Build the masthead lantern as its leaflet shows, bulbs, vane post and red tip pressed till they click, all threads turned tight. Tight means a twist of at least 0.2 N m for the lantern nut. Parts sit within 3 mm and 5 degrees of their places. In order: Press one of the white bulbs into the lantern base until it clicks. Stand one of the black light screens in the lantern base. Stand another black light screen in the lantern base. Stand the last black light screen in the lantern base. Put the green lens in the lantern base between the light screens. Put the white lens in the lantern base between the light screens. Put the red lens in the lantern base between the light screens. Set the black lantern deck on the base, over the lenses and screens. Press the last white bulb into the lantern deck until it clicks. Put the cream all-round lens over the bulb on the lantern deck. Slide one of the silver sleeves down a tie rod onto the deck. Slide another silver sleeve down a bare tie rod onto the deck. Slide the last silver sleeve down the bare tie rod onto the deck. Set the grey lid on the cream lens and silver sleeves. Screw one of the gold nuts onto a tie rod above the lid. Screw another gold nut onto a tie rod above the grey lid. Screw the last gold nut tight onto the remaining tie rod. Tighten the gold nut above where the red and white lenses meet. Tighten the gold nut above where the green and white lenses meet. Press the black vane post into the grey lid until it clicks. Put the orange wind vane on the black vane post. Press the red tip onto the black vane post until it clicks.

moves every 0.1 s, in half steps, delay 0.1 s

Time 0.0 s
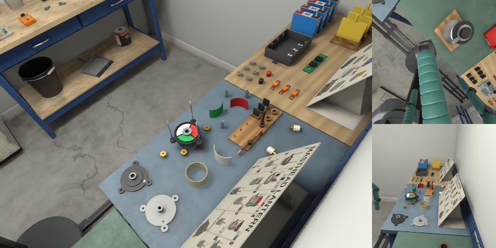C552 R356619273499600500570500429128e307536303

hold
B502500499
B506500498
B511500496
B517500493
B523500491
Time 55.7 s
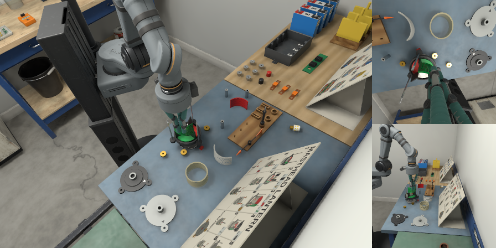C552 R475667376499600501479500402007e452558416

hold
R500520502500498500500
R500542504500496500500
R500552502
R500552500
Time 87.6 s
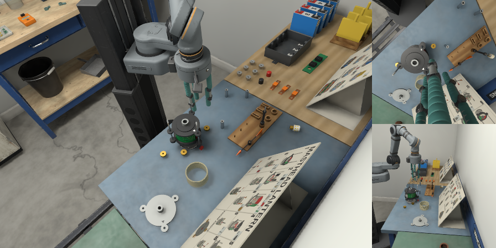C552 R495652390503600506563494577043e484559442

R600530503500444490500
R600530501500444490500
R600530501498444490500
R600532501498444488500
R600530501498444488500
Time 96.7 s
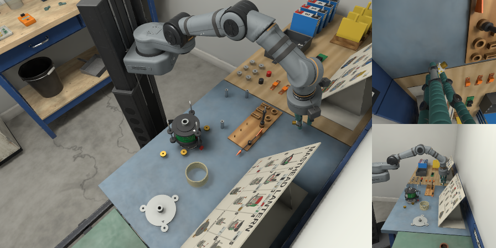C552 R586688390529595512408524530026e528598417

R440422498485506474500
R424440500487506474500
R412454497487504474500
R404466495487504474500
R402476499487504474500
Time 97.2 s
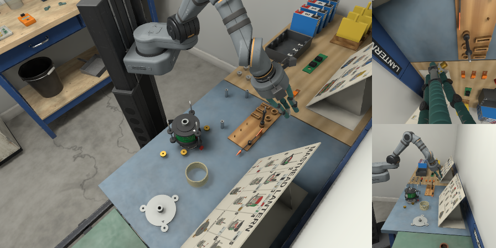C552 R567670389554584495420553529027e507572431

R402482501489504472500
R402482499487504472500e432494508
R402482495487504472500e430502498
R400482497487504472500
R400484497487504470500
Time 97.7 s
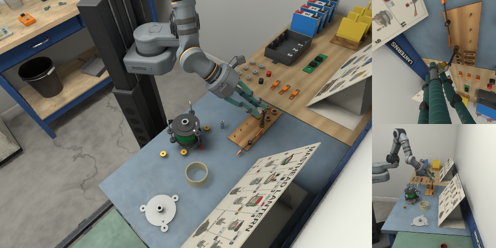C552 R540664390573565481439576523027e487567436

R402482495487504470500
R402480495489502470500e401532465
R402480499489502470500
R400482501487502468500
R398482499487502468500
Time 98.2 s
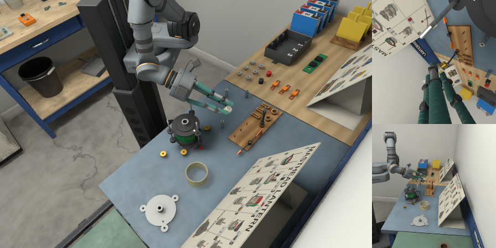C552 R514659390587540470463592514027e462573429

R398480497489502468500
R400480499489502468500
R398486501487502466500
R400496501487502468500
R416520500489502470500
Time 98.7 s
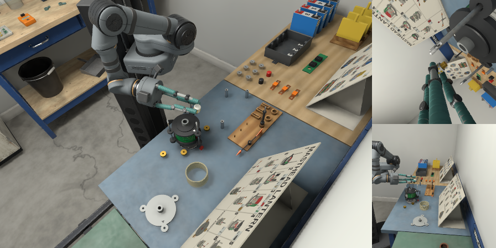C552 R486654390593509463491600502027e431588424

R438542500489500472500
R466544501493500478500
R488534500496500488500
R500518500
hold
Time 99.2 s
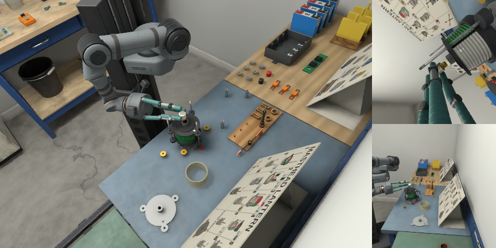C552 R475662390592488463510599494027e411612420

hold
hold
hold
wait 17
R502502500502500498500
R504504498504500496500
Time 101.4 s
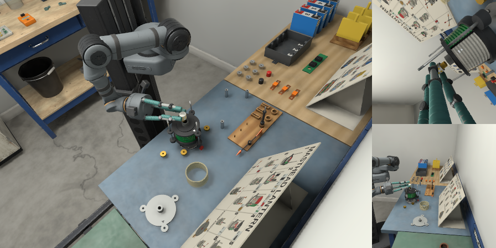C552 R475662390592489463510599494027e411613420

R504506498502500496500
R502508498
R500510500
R500510500
R500508502
